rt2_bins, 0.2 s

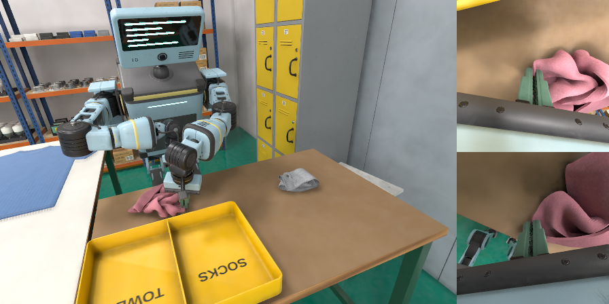R 411 -21 816, 19 -1 -98, 66 -73 13, 3. L 570 -40 819, -24 -4 -97, -40 -91 13, 4. Base. Camera 1279 -113 1333, -85 29 -43, 35 93 -6

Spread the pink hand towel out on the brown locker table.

0 117 119 147 131 128 137 255 124 133 148 129 131 150 255 128 128 128
